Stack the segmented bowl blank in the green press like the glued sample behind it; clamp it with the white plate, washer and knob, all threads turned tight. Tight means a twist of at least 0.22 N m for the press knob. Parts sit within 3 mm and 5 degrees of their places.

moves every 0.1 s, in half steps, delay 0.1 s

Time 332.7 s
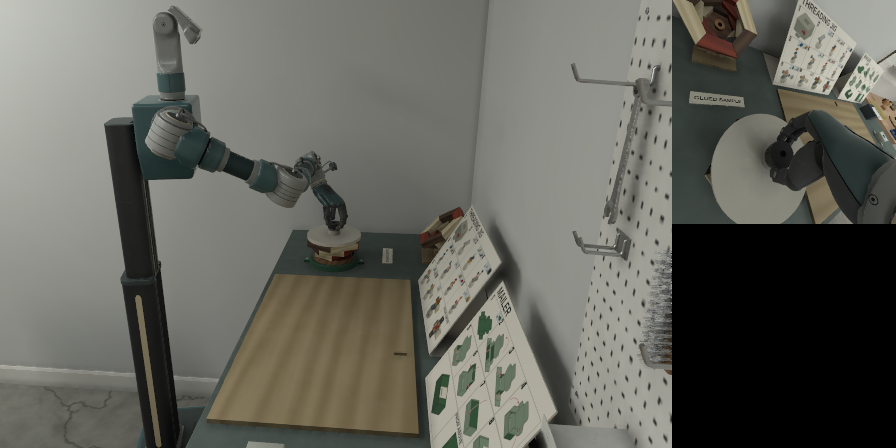C520 R500661685501600500566500425037t513518624i524570625m507570625r490543556l478541551e467607623

R496500500499586503500e488460568
R496500500499548503500t508529493
R493500500501516502500t512528493
R493500500
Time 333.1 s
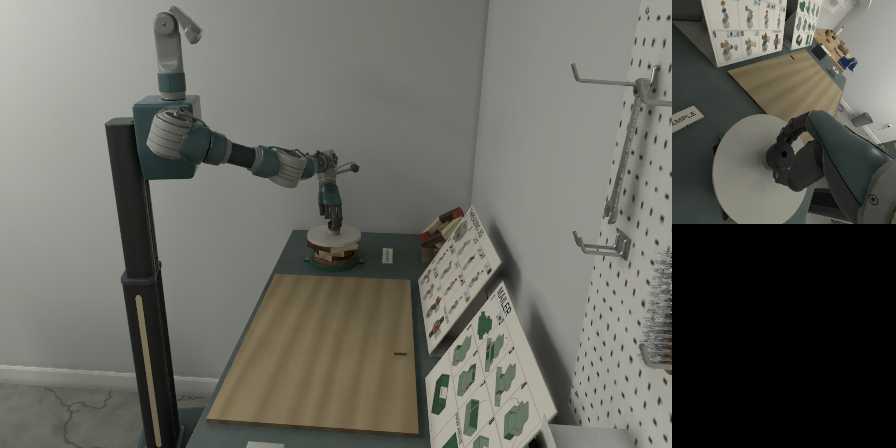C520 R501661685500600499514499401036t509519624i524569625m507571626r490543556l478541551e465598636

Rt514528493m498484494
R496500500500498500500t508518497i498492498m499490497
R496500500500492500500t500503500i500499500m500498500
R497500502500474500500t498499500i500501500m501501500
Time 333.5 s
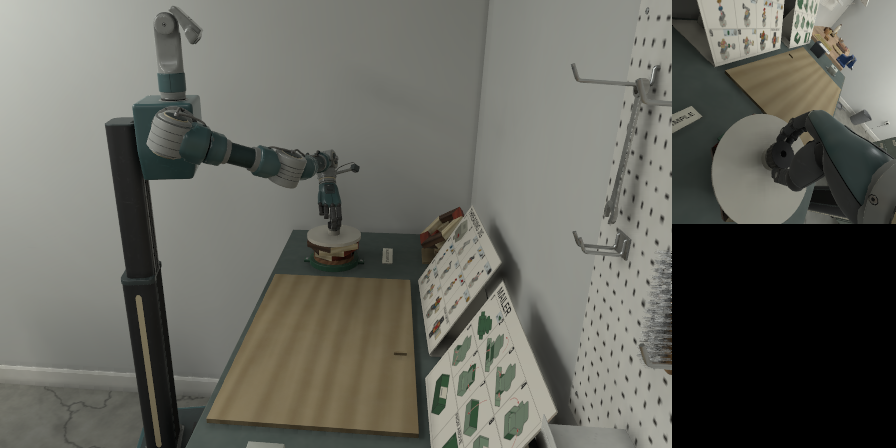C520 R500661685500600500515500401037t511518624i524569625m507570625r490543556l478541551e465599636

R499500503500442500500t498499500i500501500m500502500
R499500503500416500500t499498500i500501500m500502500e531482443
R498500501500406500500t500497500i500501500m500502500
R498498501500420500500t502494500i500508500m500507500r500498502l500499501e521498440
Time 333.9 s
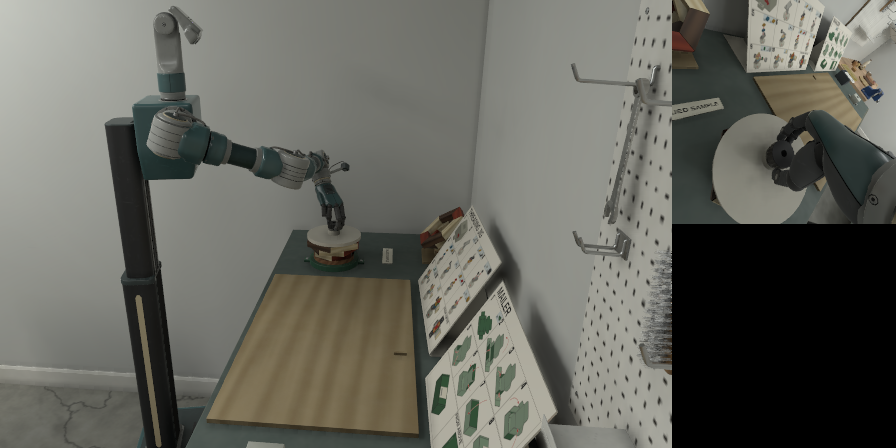C520 R501661685500600500552500415042t509516624i525572626m507574626r490543556l478541551e469597628

R497498499500458500500t503496500i499509500r500499504l500499503
Rt504499500i499506500m499505499r500498507l501497504
Rl501499505
Rt502501500r500500504
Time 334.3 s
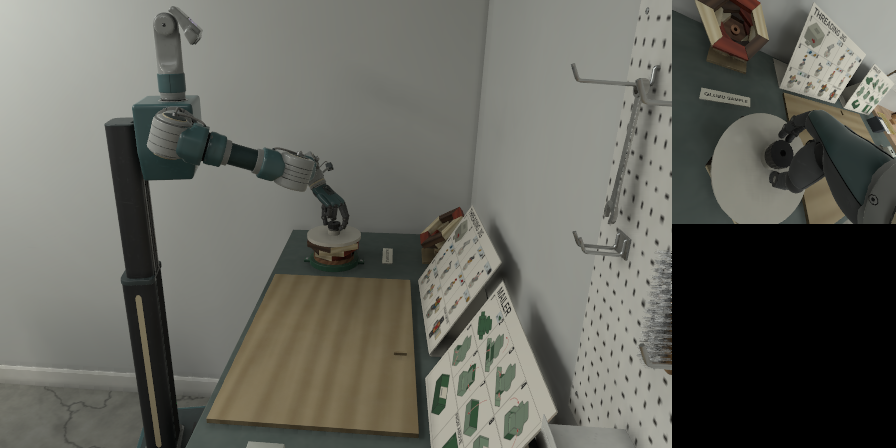C520 R500661685500600500579500439053t512512624i524580626m507580626r490542560l478540554e472597620

R498498501500500500500t502506500i500495500m500495500r500499504l500500504
Rm500495500
Rt501505500i500495500m500495500
Rt500504500i500494500m500495500
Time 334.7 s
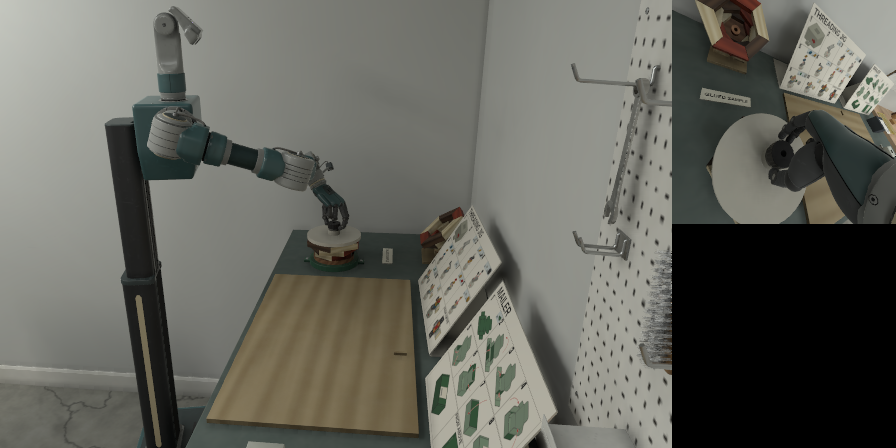C520 R500661685500600500579500439045t515517624i524577626m506577625r490540566l479539559e472597620

Rt500499500i500494500m500495500
Ri500494500m500495500
Rt500504499i500498499m500499499
Rt501516497i499494498m500496498r500501498l500501499
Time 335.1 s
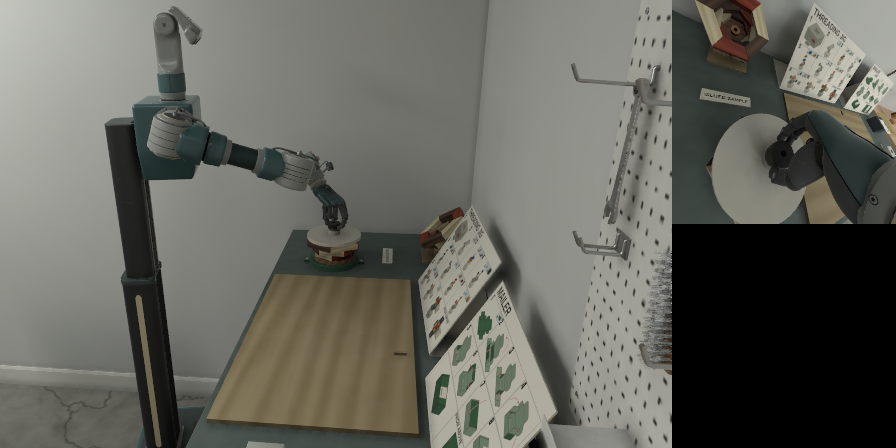C520 R501661685500600500579500439041t515516624i524571626m506572625r490540566l478539559e472597620

Rt502526494i499490497m500492497r500500497l501500497
Rt503528493i498487497m500489497r500500497l501501497
R498500501500510500500t503527493i498486496m499488496r500500497
R499500498500532500500m499487496r500500497l501500498
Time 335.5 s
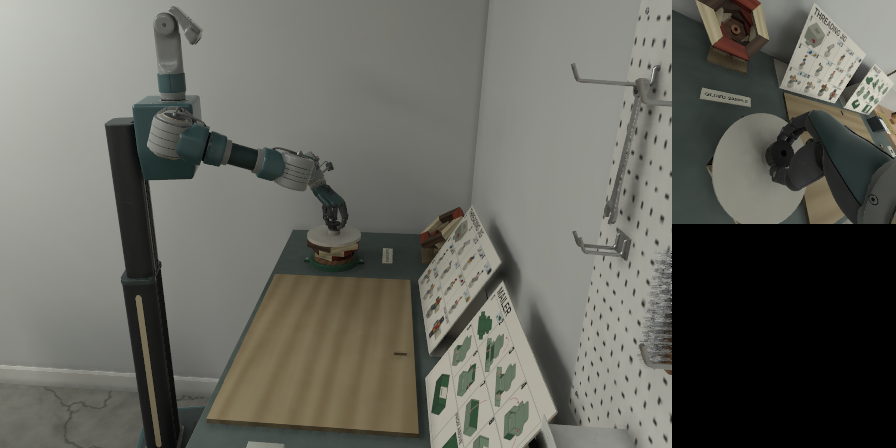C520 R500661685500600500579500439037t515520624i524571625m506572625r490540563l479539557e472597620

R499500498500550500500r500500497l500500498
R496500498500558500500t506528493i498487497r500500497l500500498
R495500496500550500500t510527493r500500497l500500498
R493500497498528501500
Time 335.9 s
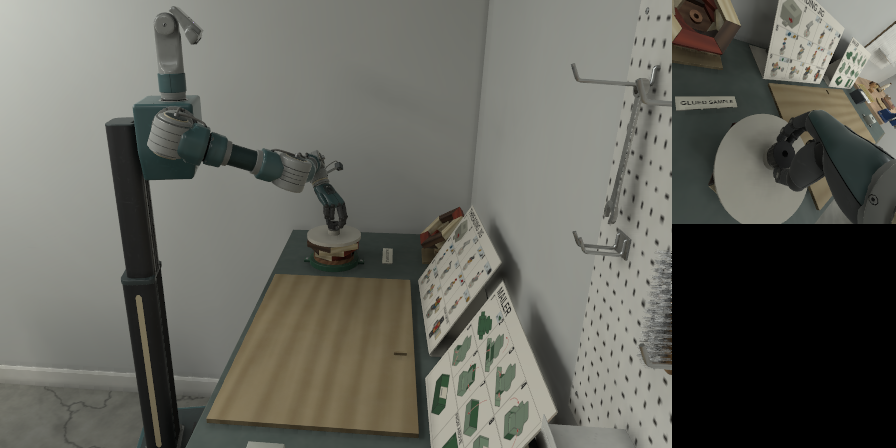C520 R501661685500600500557500418036t508520623i524569625m506572625r490540560l479540554e469600627

Rt514528493r500501498l500501498
hold
hold
Rt509517497i498492498m500492498
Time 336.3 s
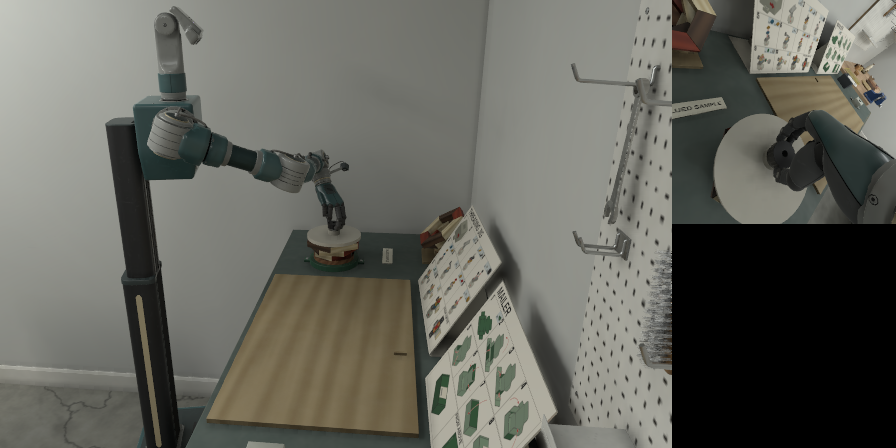C520 R501661685500600500547500412036t509520624i525569625m506572625r491541557l479541552e468600629

R495500496t501503500i500499500m500498500
Rt499499500i500501500m500501500r500499500l500499501
Rt499499500i500501500m500501500
R496500498500502500500t500499500i499502500m500502500
Rt500498500i499502500m500503500
Rt502494500i499509500m500507500r500500502l501500502
